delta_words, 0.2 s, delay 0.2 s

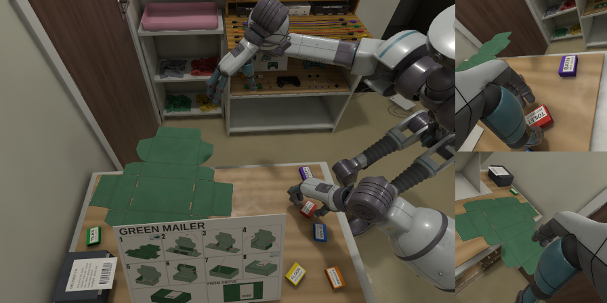R 24 562 678, 0 100 0, -91 0 -42, 119, tips 21 -14 152, 30 130 154, 6 130 155. L 269 769 372, 1 100 0, 75 -1 -67, 50, tips 21 -23 153, 30 -93 155, 6 -93 154. Base. Camera 818, 1 79 61, 100 -1 0

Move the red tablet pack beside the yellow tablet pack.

R right 0 L right 1 down 20 tipaway 0 close 1t500499500i500501500m500500500
